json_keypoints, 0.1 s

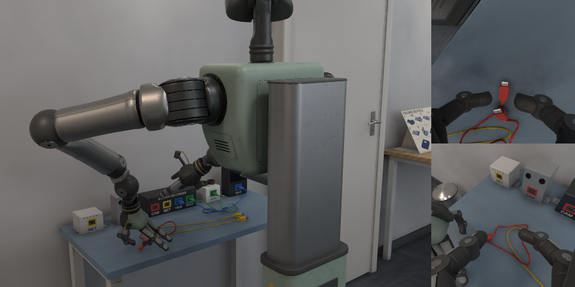R 481 58 954, 62 52 -59, 64 -77 0, 38, tips 0 -29 145, 23 100 131, 0 27 146, -23 100 132. L 450 186 799, 16 -22 -96, 74 67 -3, 24, tips 0 22 129, 23 -102 129, 0 -20 131, -23 -101 130. Base. Camera -818 795 1423, 79 -58 -20, -59 -80 -1
{"right": {"points": [407.0, -3.6, 1025.3, 462.2, 80.8, 954.1, 499.8, 36.1, 954.2], "thumb": [0.0, -29.2, 145.0], "index": [23.0, 100.1, 131.4], "middle": [0.0, 27.0, 146.3], "ring": [-23.0, 99.6, 131.8]}, "left": {"points": [431.5, 212.6, 914.9, 466.6, 201.0, 798.7, 434.1, 171.4, 800.1], "thumb": [0.0, 21.6, 128.6], "index": [23.0, -102.3, 129.3], "middle": [0.0, -20.0, 130.8], "ring": [-23.0, -101.5, 130.3]}, "base": [0.0, 0.0, 0.000]}

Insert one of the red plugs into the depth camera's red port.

{"right": {"points": [407.0, -3.4, 1025.4, 462.3, 80.9, 954.1, 499.7, 36.5, 954.3], "thumb": [0.0, -28.9, 144.4], "index": [23.0, 103.5, 128.1], "middle": [0.0, 26.6, 146.4], "ring": [-23.0, 103.5, 127.9]}, "left": {"points": [431.8, 212.3, 911.0, 466.9, 200.8, 794.8, 434.4, 171.2, 796.2], "thumb": [0.0, 21.4, 128.6], "index": [23.0, -102.2, 129.4], "middle": [0.0, -20.2, 130.2], "ring": [-23.0, -103.4, 129.0]}, "base": [0.1, 0.0, 0.000]}
